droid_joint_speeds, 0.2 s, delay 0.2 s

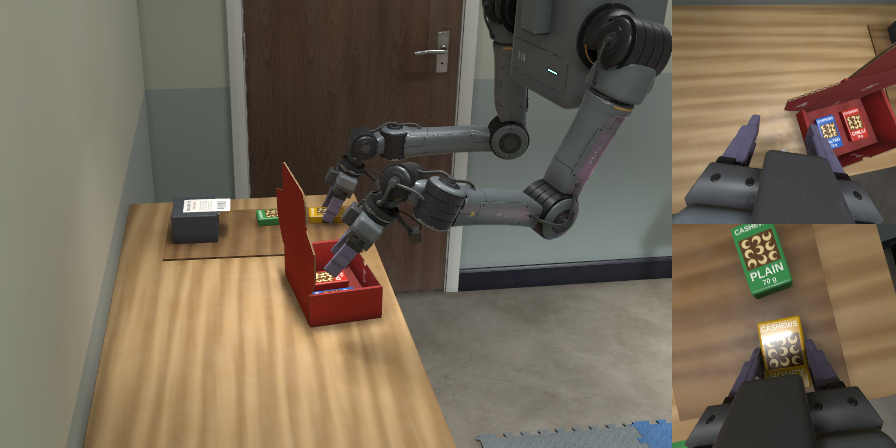R joints -10 -1 20 102 -12 -66 6, 436 -381 26, 41 -10 -91, -24 -97 0, 58. L joints 17 -5 15 97 -66 -75 27, 584 182 189, 53 -26 -81, -44 -90 0, 66. Torso joints 554. Base. Camera 1010 1579 948, -26 -87 -42, -96 29 1

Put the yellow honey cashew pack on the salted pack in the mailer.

[0.01, -0.07, -0.05, 0.43, -0.02, -0.42, 0.04, 0.42, 0.00, 0.00, 0.00, -0.01, 0.00, 0.00, 0.00, 0.30, 0.000, 0.000, 0.000, 0.00]
